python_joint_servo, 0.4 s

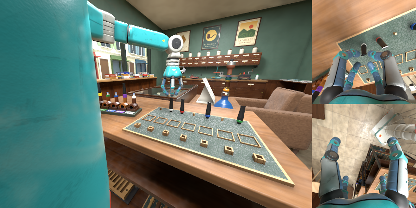R joints 90 83 -53 121 118 -105 -26, 341 -299 1128, 0 1 -100, 0 100 1, 126, tips 0 -73 123, 72 0 123, 0 72 123, -72 0 123. L joints 81 86 -83 91 -77 81 -16, 464 477 968, 0 -1 -100, 80 -60 1, 29, tips 0 21 123, 21 0 123, 0 -21 123, -21 0 123. Torso joints 425. Base. Head 58 16. Camera 126 79 1064, 50 82 -28, 85 -53 0
right.servo_j([1.563, 1.455, -0.918, 2.116, 2.066, -1.830, -0.455])
right.gripper.move(0.126)
right.move_thumb(0.000, -0.073, 0.123)
right.move_index(0.072, 0.000, 0.123)
right.move_middle(0.000, 0.072, 0.123)
right.move_ring(-0.072, 0.000, 0.123)
left.servo_j([1.416, 1.509, -1.445, 1.590, -1.352, 1.410, -0.282])
left.gripper.move(0.029)
left.move_thumb(0.000, 0.021, 0.123)
left.move_index(0.021, 0.000, 0.123)
left.move_middle(0.000, -0.021, 0.123)
left.move_ring(-0.021, 0.000, 0.123)
torso.move(0.425)
base.move(0.000, 0.000, 0.000)
head.move(1.018, 0.287)

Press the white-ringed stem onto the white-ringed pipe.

left.servo_j([1.362, 1.489, -1.458, 1.589, -1.376, 1.345, -0.278])
left.gripper.move(0.028)
left.move_thumb(0.000, 0.020, 0.123)
left.move_middle(0.000, -0.020, 0.123)
left.move_ring(-0.020, 0.000, 0.123)
